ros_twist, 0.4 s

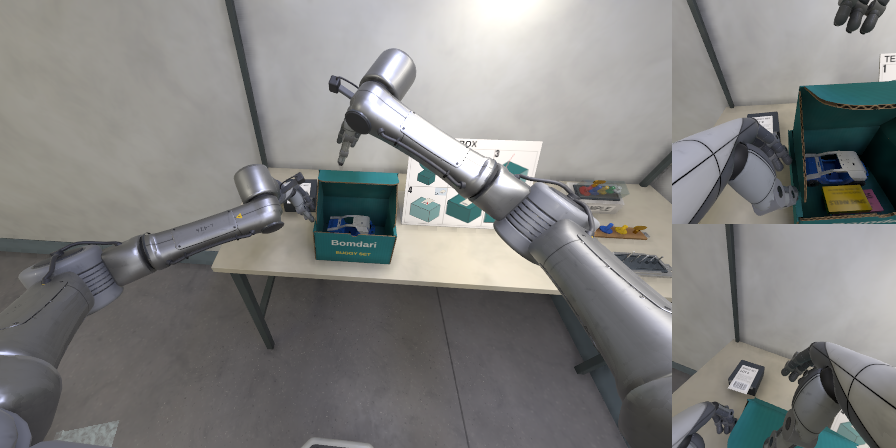R 749 48 1173, -7 35 -93, 100 -2 -8, 85, tips 10 0 134, 25 101 136, 7 101 136, -12 102 132. L 703 133 988, 3 -50 -87, -96 -26 12, 30, tips 15 -28 134, 25 -74 135, 7 -74 135, -12 -75 131. Base. Head 5 46. Camera 138 10 1538, 69 6 -72, 9 -100 0

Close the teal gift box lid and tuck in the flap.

right_twist: {linear: {x: 0.000, y: 0.000, z: -0.008}, angular: {x: -0.01, y: 0.07, z: 0.05}}
right_gripper: {position: 0.085}
right_thumb: {thumb_x: 0.000, thumb_y: 0.000, thumb_z: 0.000}
right_index: {index_x: 0.000, index_y: 0.000, index_z: 0.000}
right_middle: {middle_x: 0.000, middle_y: 0.000, middle_z: 0.000}
right_ring: {ring_x: 0.000, ring_y: 0.000, ring_z: 0.000}
left_twist: {linear: {x: -0.001, y: -0.001, z: 0.001}, angular: {x: 0.00, y: 0.00, z: 0.00}}
left_gripper: {position: 0.029}
left_thumb: {thumb_x: 0.000, thumb_y: 0.000, thumb_z: 0.000}
left_index: {index_x: 0.000, index_y: 0.000, index_z: 0.000}
left_middle: {middle_x: 0.000, middle_y: 0.000, middle_z: 0.000}
left_ring: {ring_x: 0.000, ring_y: 0.000, ring_z: 0.000}
cmd_vel: {linear: {x: 0.000, y: 0.000}, angular: {z: 0.000}}
head: {pan: 0.00, tilt: 0.00}
